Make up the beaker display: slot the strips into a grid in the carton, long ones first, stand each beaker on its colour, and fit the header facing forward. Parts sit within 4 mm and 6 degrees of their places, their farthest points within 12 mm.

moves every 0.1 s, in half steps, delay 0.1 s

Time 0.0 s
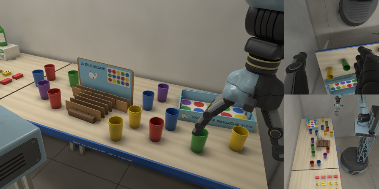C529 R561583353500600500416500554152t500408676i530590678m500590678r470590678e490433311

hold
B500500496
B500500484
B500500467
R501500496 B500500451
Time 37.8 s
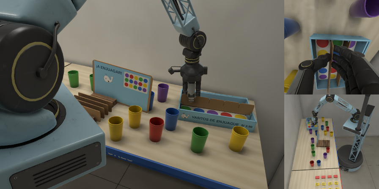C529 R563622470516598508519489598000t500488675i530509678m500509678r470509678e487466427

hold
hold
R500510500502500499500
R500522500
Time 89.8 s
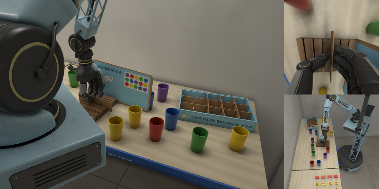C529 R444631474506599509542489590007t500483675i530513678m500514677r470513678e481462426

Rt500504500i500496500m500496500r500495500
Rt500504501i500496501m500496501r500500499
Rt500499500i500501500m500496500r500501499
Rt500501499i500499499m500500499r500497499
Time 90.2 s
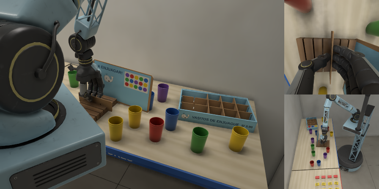C529 R444631474506599509542489590000t500487676i530510679m500510678r470511678e481462426

Rt500506497i500496498m500498498r500494499
Rt500510496i500494498m500496498r500493498
Rt500511496i500494498m500495498r500493498
Rm500495498
R500492500
R500480500r500493497
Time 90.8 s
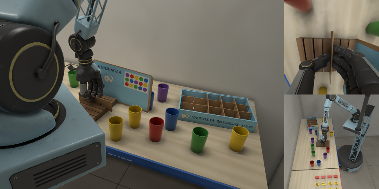C529 R444631474506599509542489590000t500488675i530510678m500510678r470510678e481462426

R500470500
R500464500e504478479
R503462495500502500500e504474476
R510458490500506500500e507468471
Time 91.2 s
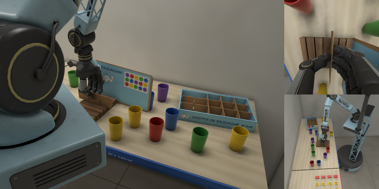C529 R444624474506599509542489590000t500488675i530510678m500510678r470509678e482458422

R527456473500514500500e511460460
R546456452498520501500e514450447
R562458434498524501500e518446436
R573460425500526500500
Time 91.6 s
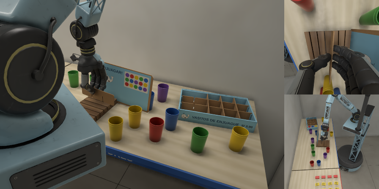C529 R452616466506599509553489584000t500488675i530510678m500510678r470509678e484448412

R576466422500528500500
R577470424497528500500
R581472429497526500500
R589474435500526500500e521464434
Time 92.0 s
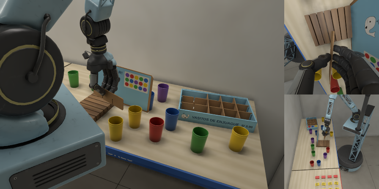C529 R468609451508599507568489573000t500488675i530510678m500510678r470509678e489438398

R594476441500528500500e522468435
R599480450500528500500e530478439
R606484462497528500500e540488444
R609488473499528498500e543494452
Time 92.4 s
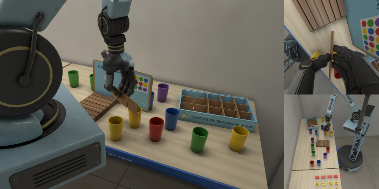C529 R485605442509599506579489560000t500488675i530510678m500510678r470509678e492434388

R611490481500528500500e547502459
R612492491500526500500
R614496500500526500500
R613498511499526498500
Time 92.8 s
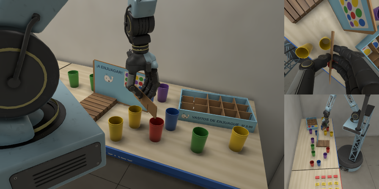C529 R507603438509599504589490544000t500488675i530510678m500510678r470509678e502434379

R610500521499526498500e546526490
R607502534500528500500e544530500
R604504545502528499500e544536510
R600508553502528499500e544542519
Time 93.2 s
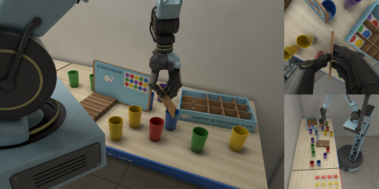C529 R529603443509600502596491526000t500488675i530510678m500510678r470509678e513439376

R592510562500528497500
R587512571500528497500
R580512579500526497500
R577514582502526499500e531558547
